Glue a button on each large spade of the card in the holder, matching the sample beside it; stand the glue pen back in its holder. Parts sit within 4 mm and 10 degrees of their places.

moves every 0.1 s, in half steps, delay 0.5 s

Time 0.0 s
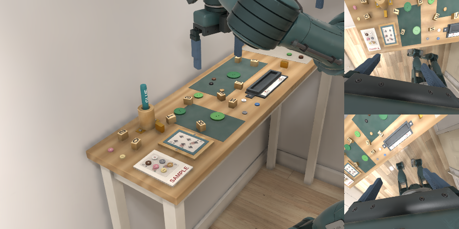C532 R587586512500600500587500550110e654544544 L521598463499600500587500550110e531546389

hold
B499501496
B496503485
B491506469
B487509454
B483511442
B481513434
B479515428
B479516425
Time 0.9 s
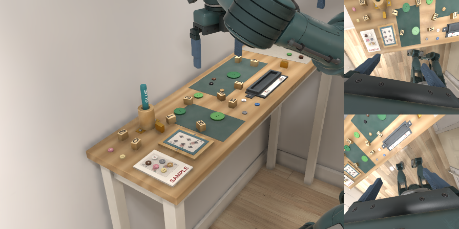C532 R588586512500600500588500547110e655544543 L521598466500600500588500547110e530546390

B480515427
B481513432
B483512441
B487510452
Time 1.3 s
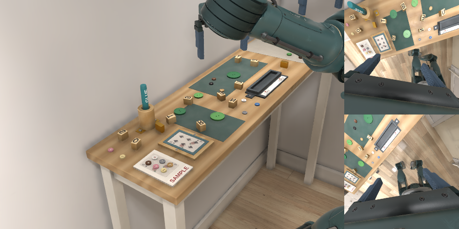C532 R600586512500600500595500532110e670544532 L526598478500600500595500531110e522546400

B491507466
B495503481
hold
hold
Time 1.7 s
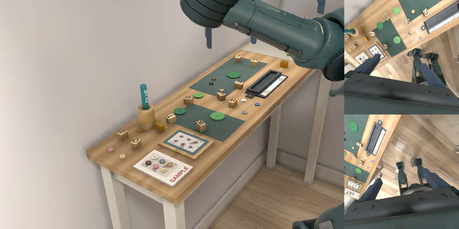C532 R613586509500600500599500511110e686544514 L534598491500600500599500511110e514546417

hold
hold
hold
hold
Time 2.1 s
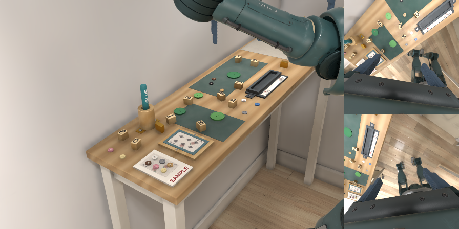C532 R618586508500600500600500503110e692544503 L537598496500600500600500502110e511546425

L479506494500490500470
L453512489500480500500
L428516484500470500500
L414518480500464500500
L409520476500462500500
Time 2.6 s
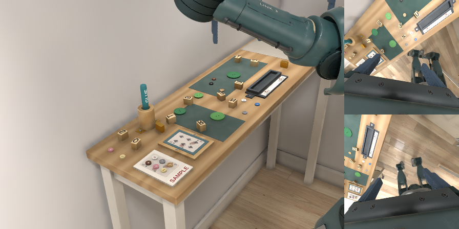C532 R618586508500600500600500503110e693544504 L537598496500600501600500503110e511546425

L409520476500460500500
L408520478500460500500e513488475
L407522478498460499500
L407522478498462501500
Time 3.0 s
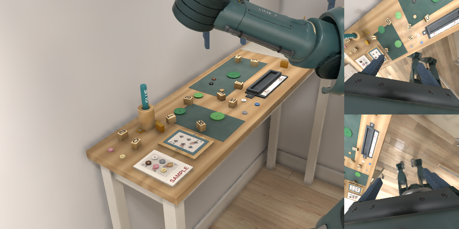C532 R618586508500600500600500503110e693544504 L526601493500600501598500519085e510549421

L408520478499462502500
L408520478499460502500
L412520479500462500500
L428518484500470500500
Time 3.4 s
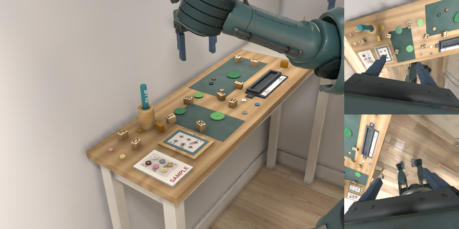C532 R618586508500600500600500503110e693544504 L510604489500600501590499543080e512549413

L449512488500478500500
L475506493499488502500
L492502498
hold
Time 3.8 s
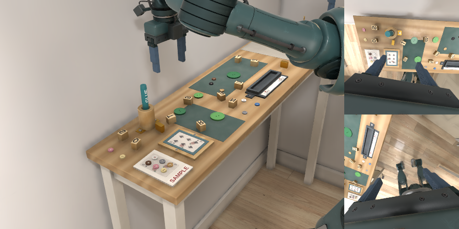C532 R618586508500600500600500503110e693545504 L488609483500600500572500569080e512549412

hold
hold
L486518506500500500464
L470540510
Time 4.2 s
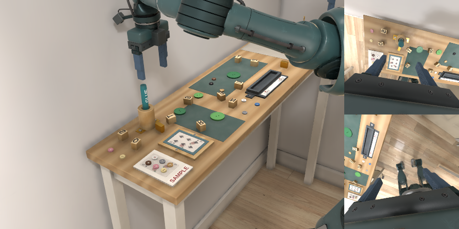C532 R618586508500600500600500503110e693544504 L479612481500600500562500578080e511551413

L465560513
L469568514
L478572510
L488572507
L495562505
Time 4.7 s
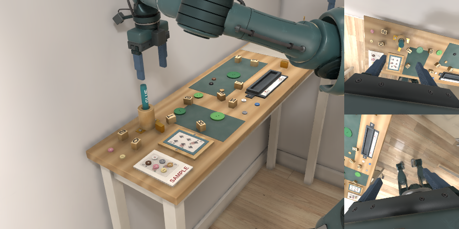C532 R618586508500600500600500503110e692544504 L478613481500600500562500578078e510551414

L497548503502500501500
L498528501
hold
hold
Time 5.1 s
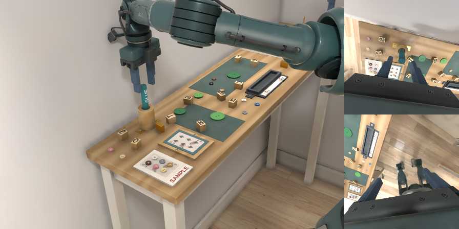C532 R618586508500600500600500503110e693544504 L471626484500600499562500578044e507558419

hold
hold
L500500500500500500466
hold
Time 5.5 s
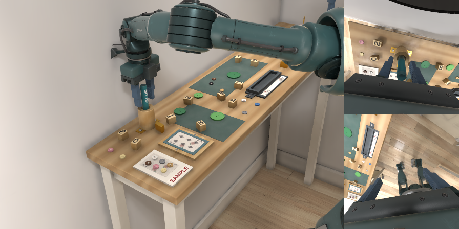C532 R618586508500600500600500503110e693544504 L470637485500600500563500578044e505561421

hold
hold
hold
hold
hold
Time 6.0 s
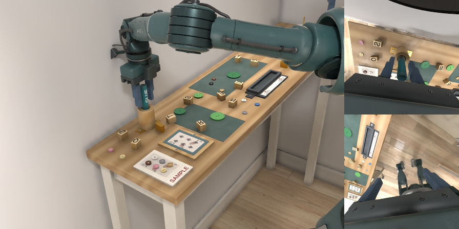C532 R618586508500600500600500503110e693544504 L470637484500600500562500578033e505561421

hold
L500474500500500500504
L500446500
L503418497
L510412486
L532442461
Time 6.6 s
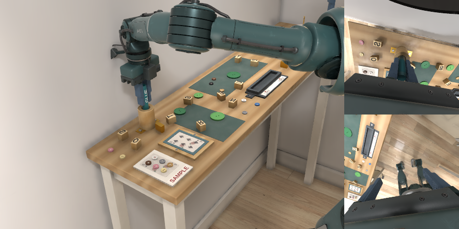C532 R618586508500600500600500503110e692544504 L470637484500600500562500578017e505561421

L558484435
L570510420
L570520420
L561540430
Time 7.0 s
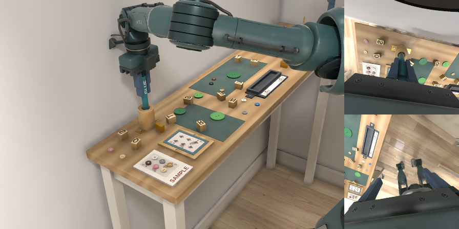C532 R618586508500600500600500503110e692544504 L470630484500600500562500578017e506559419

L551558446499500498500
L530562467
L512552487
L502530499
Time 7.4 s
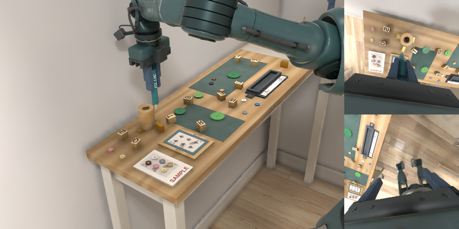C532 R618586508500600500600500503110e692545504 L480621473499600501563500578017e514550407

L500510500
hold
hold
hold
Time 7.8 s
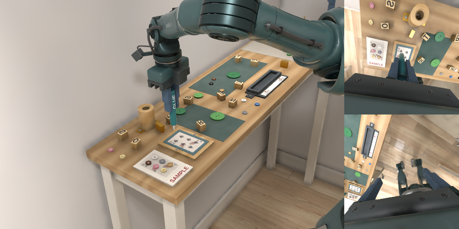C532 R618586508500600500600500503110e692545504 L491631461500600500563500578017e520547398

L502504501
L502512499
L502520499
L501520498
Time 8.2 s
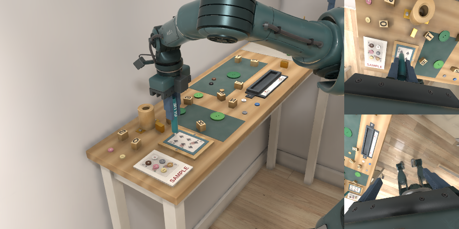C532 R618586508500600500600500503110e692544504 L491635461500600500563500578017e519548399

L500514500
L500504500
L500494500
L503486497
